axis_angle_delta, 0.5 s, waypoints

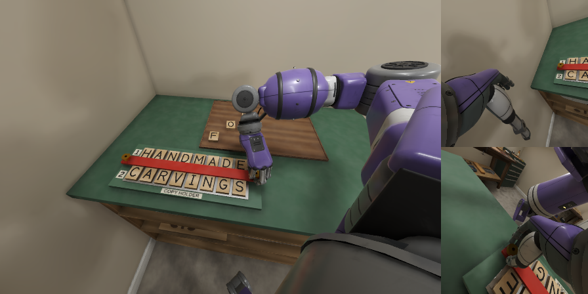R 275 -300 54, -1 0 -100, -91 40 1, 29, tips 14 24 125, 24 68 126, 6 69 125, -10 41 65. L 445 221 247, 0 0 -100, -100 0 0, 96, tips 15 12 123, 21 -106 124, 4 -106 125, -13 -107 122. Base. Head -40 47. Camera 152 -51 447, 52 -44 -73, -64 -76 0

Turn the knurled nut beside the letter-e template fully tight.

right position: 0.0 -0.1 0.0; rotation: -0.12 -0.17 -0.98 2.4; gripper: 1.9; thumb: 0.0 0.7 0.0; index: 0.0 -0.6 0.0; middle: 0.0 -0.5 0.0; ring: 0.0 0.0 0.1
left position: 0.0 0.0 0.0; rotation: 0.04 -0.88 0.48 0.1
base: 0.0 0.0 0.0
head: 0.2 0.0
